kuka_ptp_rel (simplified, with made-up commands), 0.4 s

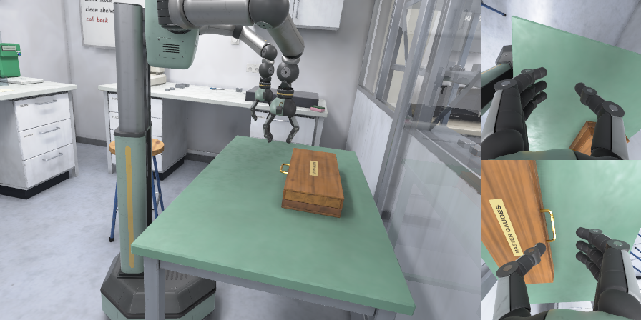R joints 95 49 -111 116 -72 -5 -6, 452 -240 164, 0 0 -100, -95 31 0, 49, tips 0 -34 145, 23 32 146, 0 33 146, -23 33 146. L joints 93 47 -114 111 -68 -6 -36, 466 246 136, 1 0 -100, 99 -14 1, 46, tips 0 33 145, 23 -31 147, 0 -31 147, -23 -31 147. Torso joints 860. Base. Camera 183 -1344 465, 11 94 -33, 99 -9 8

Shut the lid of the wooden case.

END
